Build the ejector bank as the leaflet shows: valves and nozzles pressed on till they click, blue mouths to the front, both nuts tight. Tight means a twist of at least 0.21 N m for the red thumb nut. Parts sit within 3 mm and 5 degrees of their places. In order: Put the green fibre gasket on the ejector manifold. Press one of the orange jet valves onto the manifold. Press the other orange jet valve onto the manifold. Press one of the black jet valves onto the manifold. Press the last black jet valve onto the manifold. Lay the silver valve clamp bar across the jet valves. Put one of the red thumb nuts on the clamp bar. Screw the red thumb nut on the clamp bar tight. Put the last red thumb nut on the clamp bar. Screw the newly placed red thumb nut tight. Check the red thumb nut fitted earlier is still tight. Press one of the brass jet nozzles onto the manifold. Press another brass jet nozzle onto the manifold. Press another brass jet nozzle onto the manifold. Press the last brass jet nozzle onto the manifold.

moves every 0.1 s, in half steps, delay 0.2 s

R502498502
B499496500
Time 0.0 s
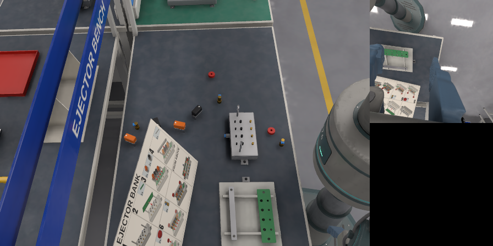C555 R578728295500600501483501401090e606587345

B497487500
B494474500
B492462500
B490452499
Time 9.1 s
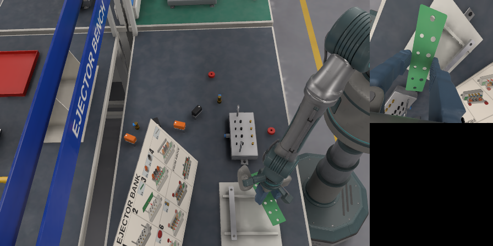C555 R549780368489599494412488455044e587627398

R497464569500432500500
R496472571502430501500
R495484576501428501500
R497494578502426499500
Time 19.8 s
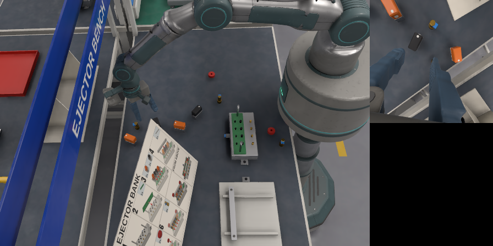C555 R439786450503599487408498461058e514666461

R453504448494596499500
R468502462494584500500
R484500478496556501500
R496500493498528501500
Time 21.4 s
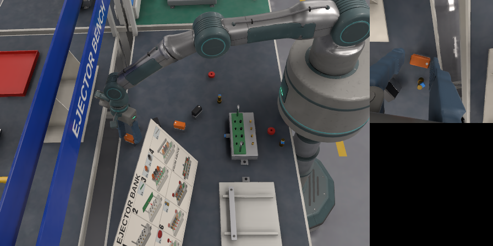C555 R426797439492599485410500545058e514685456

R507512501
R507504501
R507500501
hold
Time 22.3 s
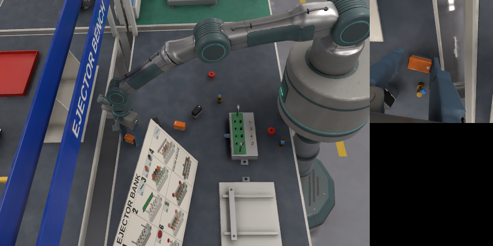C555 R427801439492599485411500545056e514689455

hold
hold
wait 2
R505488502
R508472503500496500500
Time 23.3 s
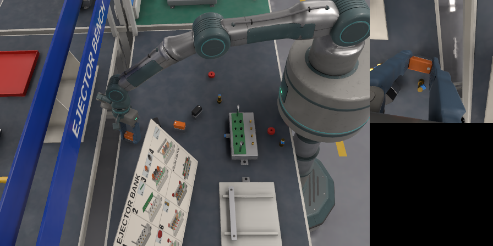C555 R429793440494599484406499535043e514674457

R600394565506402499500
R607396570506400500500
R608408571506400499500
R609426572505400498500
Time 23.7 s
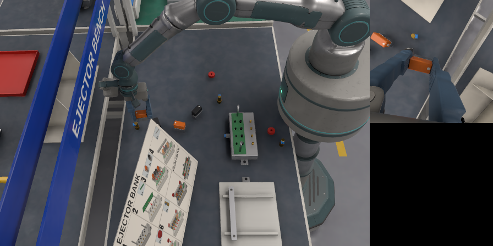C555 R447772451502599487405498469043e521642462

R608456572506398499500
R606482571504398501500
R607494572504400502500
R605496574503400503500
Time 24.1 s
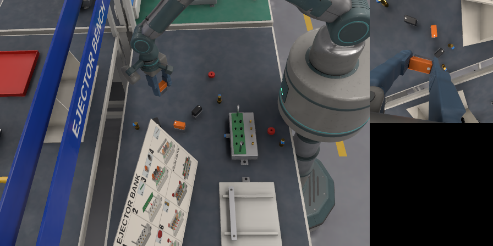C555 R470759467507600495452499412043e531623468

R605498572503400503500
R605498570502400504500
R604498571502400502500
R602498569499400502500
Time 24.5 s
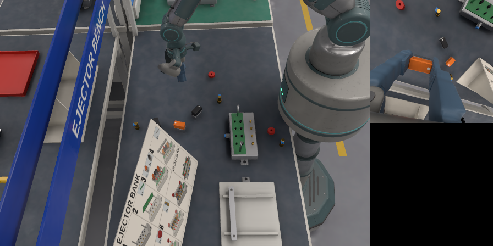C555 R492759482505600501526500403043e540612475

R597498564499402502500
R588498558499402501500
R568498544498406501500
R546498529497416499500
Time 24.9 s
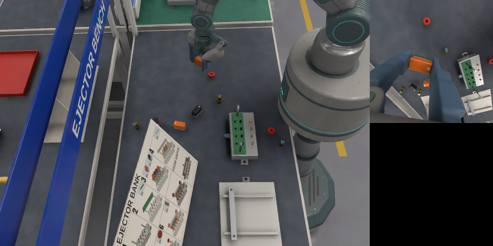C555 R513759496500600502585501448043e549606486

R525498514499444498500
R511496505500472500500
hold
hold
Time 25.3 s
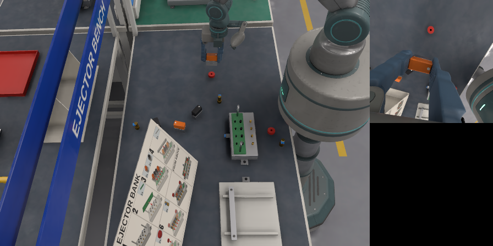C555 R522759502500600500600500497043e552605490

hold
hold
R502498498
R502498496
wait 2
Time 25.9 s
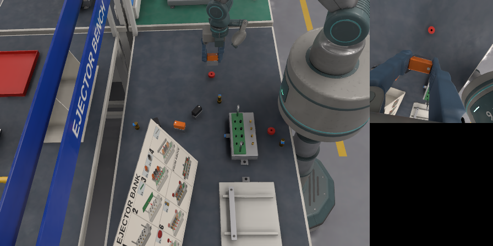C555 R522759502500600500600500499043e552605490

hold
B498503500
B493511500
B486522500
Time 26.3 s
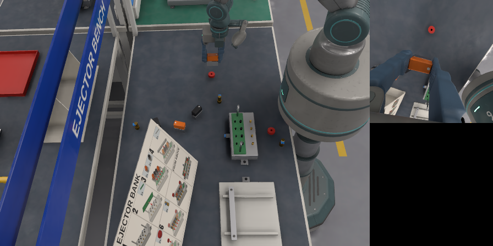C555 R522759501500600500600500499043e552605489

R504496492502500500500 B478532500
B472541500
B468547500
B466551501
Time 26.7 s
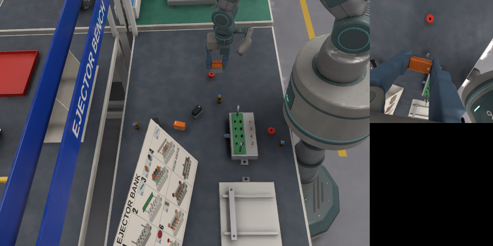C555 R529759487500600500600500499043e559604474

B466551501
B468548500
B472542500
B478534500
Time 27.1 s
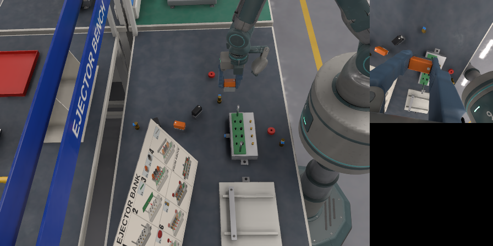C555 R539759462500600500600500499043e569605450

B484524500
B491513500
hold
hold
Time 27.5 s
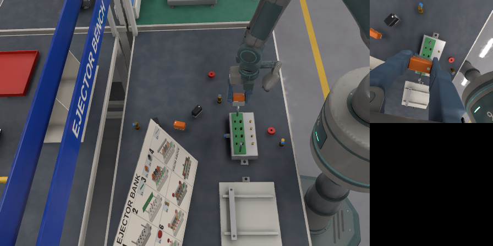C555 R544759450500600501600500499043e574605438

hold
hold
hold
hold
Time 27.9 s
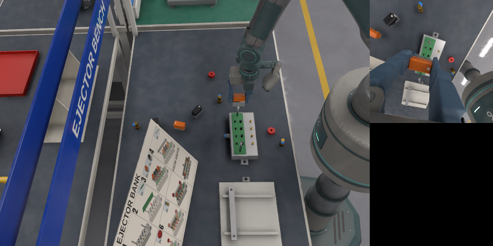C555 R544759450500600500600500499043e574605438

hold
Re506504498
R502496500e514508494
Re518508494
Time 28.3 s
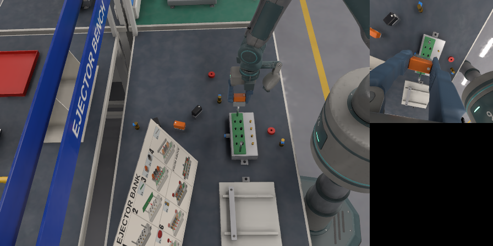C555 R544759450500600500600500499043e574605438

R502494498e518508492
Re520510492
Re522514490
R502496498e526516490
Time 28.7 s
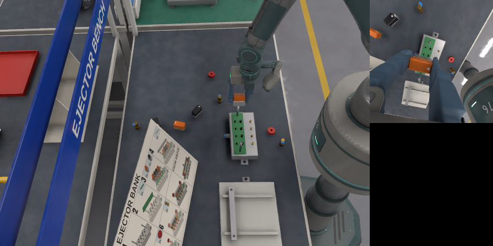C555 R544759450500600500600500499043e579607436

Re528516488
Re530518488
Re530520488
Re530522488
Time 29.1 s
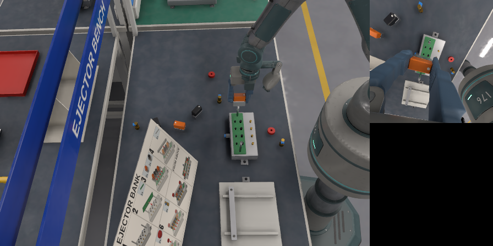C555 R544759450500600500600500499043e585610434

Re530522488
Re530524488
Re530524488
Re530526488
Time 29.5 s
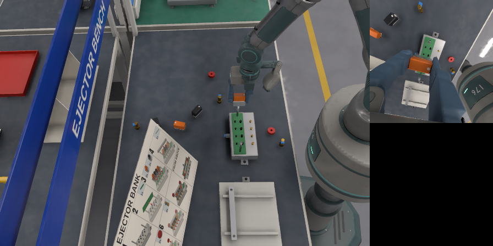C555 R544759450500600500600500499043e592615431

R502496498e530528488
Re528528490
Re522524492
Re518522494
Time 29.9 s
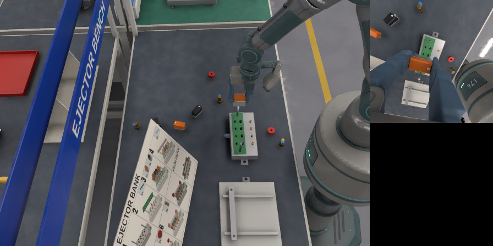C555 R544759450500600500600500499043e600620428

Re514520496
R502500498e510516496
Re506512498
hold
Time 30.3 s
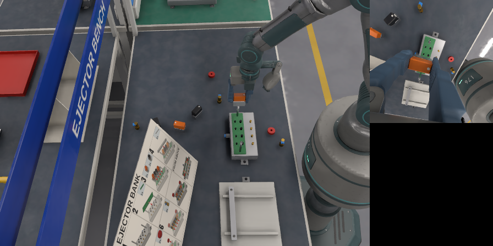C555 R544759450500600500600500499043e604624426

hold
R502498500
hold
hold
hold
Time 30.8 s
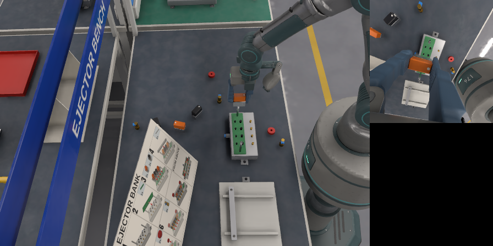C555 R544759450500600500600500499043e604625426

R502504498
R504512500504500500500
R504532502508500500500
R506550502512500500500
R504564504514500502500
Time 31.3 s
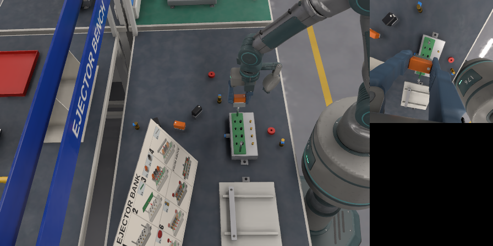C555 R544763451500600503600500499043e601626427

R506568504514500502500
R506568502514500500500
R504564502512500500500
R504552500508500502500
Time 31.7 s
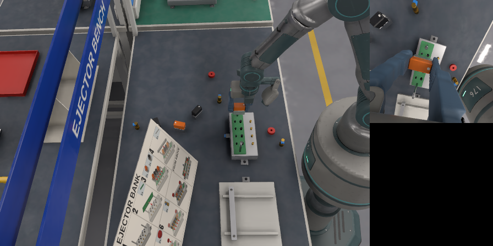C555 R545778452500599513600500499043e590631428

R504536500504500502500
R504520500
R502510500
hold
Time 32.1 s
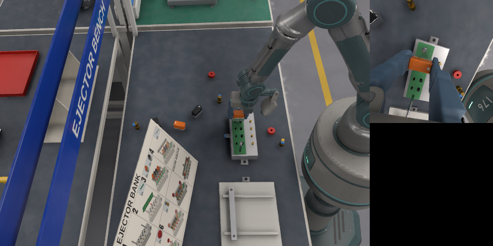C555 R545787452500599517600500499043e582636430

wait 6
R502498498
R502502498
R502504498
R502504500
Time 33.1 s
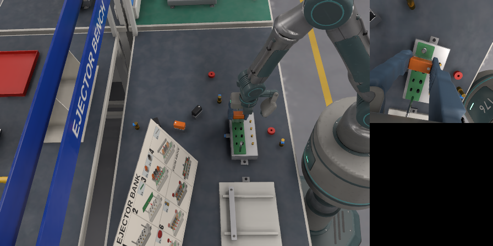C555 R545788451500599517600500499043e581637430

R502506500
R502508500
R502512500
R502516500
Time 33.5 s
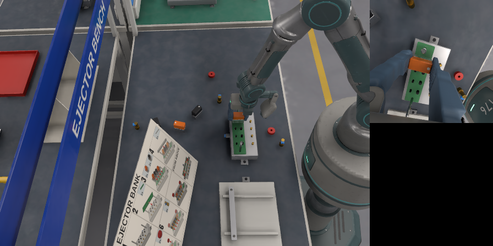C555 R545789452500599516600501499043e580638430

R502520498
R502520500
R502514500
R502510500
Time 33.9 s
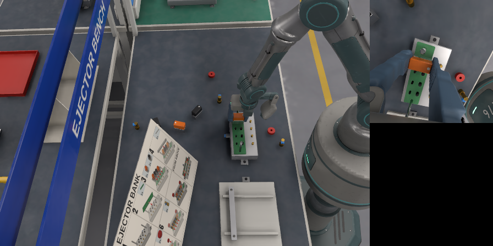C555 R545791451499599517600501499043e578639431

R502504500
R504498500
R504494500
hold
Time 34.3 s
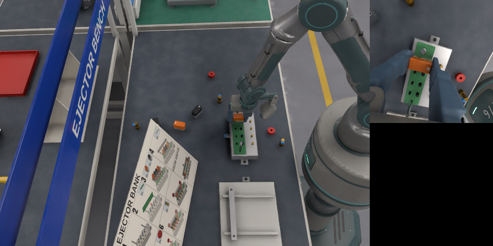C555 R545791451499599516600501499043e578639431

hold
R504494498502500500510
hold
hold
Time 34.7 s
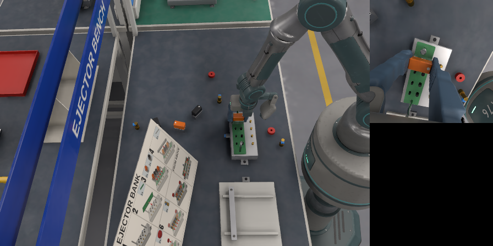C555 R545791452500599516600500499043e578639431

hold
hold
hold
R502490500
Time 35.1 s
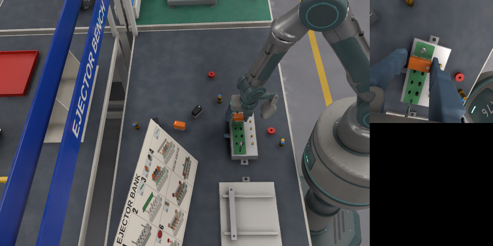C555 R545791451500599517600500499053e579638430

R504474500
R504446498
R500422496498502500505
R482416494496504500500
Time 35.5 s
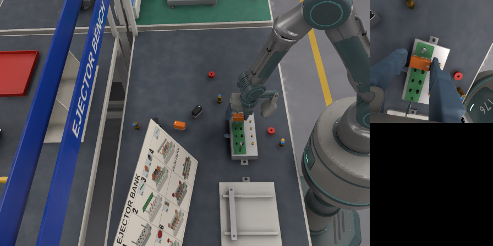C555 R545785452500599517600501499053e584635429

R458428495494508500500
R426462494494510498500
R402496495492512498500
R389520494492512501500
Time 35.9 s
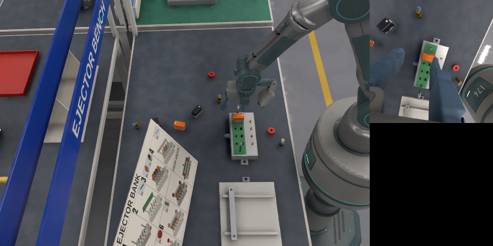C555 R536771451501599514600500494058e590630426

R389528493492512503500
R390530491492512503500
R390532492492512503500
R395532494492512503500
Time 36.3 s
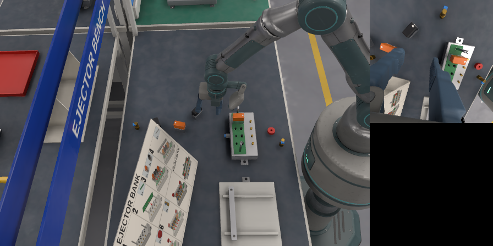C555 R512777449502600508599499484058e573642429

R405532494493512505500
R427530496493512506500
R452528495495510503500
R475524499497508503500
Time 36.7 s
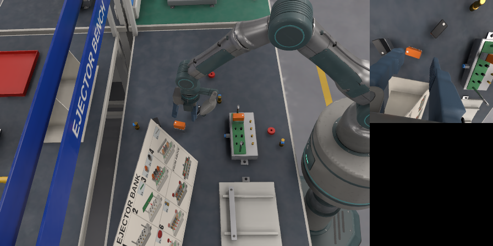C555 R491784448501600502597499475058e560656431

R490518501
R498508501
R502502499
hold
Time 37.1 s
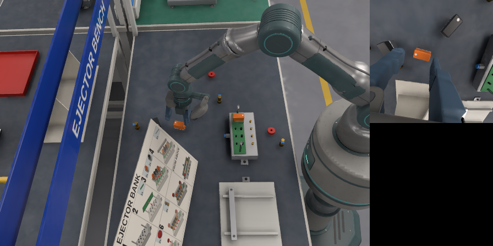C555 R487788448501600501596500472058e557660432

hold
R502498499
hold
R502500499
R502508501
R501518502499500502500
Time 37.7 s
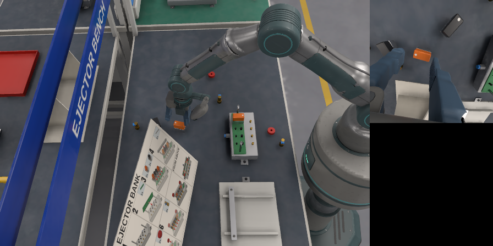C555 R487789448500600501596500472058e557660432

R501528502
R502536501
R502538499
R500532500
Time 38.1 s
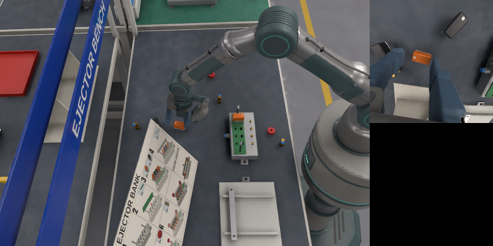C555 R487795448500600500596500472058e554664433

R500522500
R498512501
R500506500
R500502500
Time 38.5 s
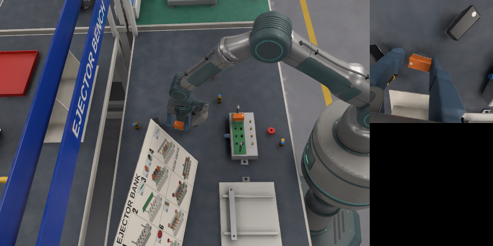C555 R487801449500600500596500472058e552667433

hold
hold
R502496499500500500475
hold
hold
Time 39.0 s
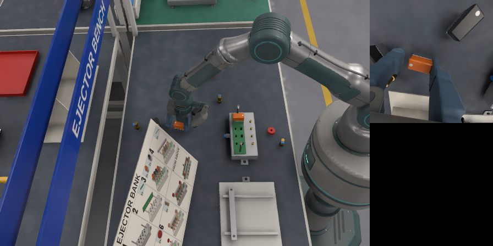C555 R487801449499600500596501472058e552668433

R502498499
hold
hold
R502488499
R504474499500504500500
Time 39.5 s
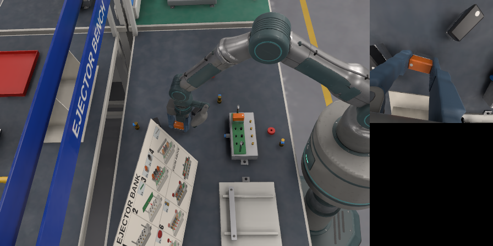C555 R487801449500600500596500472043e552668433

R511444495500524500500
R524418488500548500500
R543406479500578500500
R561412471497600499500
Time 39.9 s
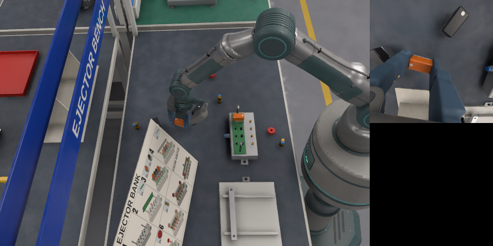C555 R489791448499600500589501454043e557660432

R571440464499608498500
R575472460498610499500
R576498458497612496500
R577510461497612497500
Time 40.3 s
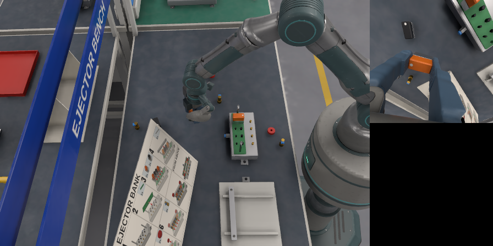C555 R503778441499600501530501405043e569645427

R579514462498612498500
R579514461500612500500
R575514461500610500500
R570514465499610498500
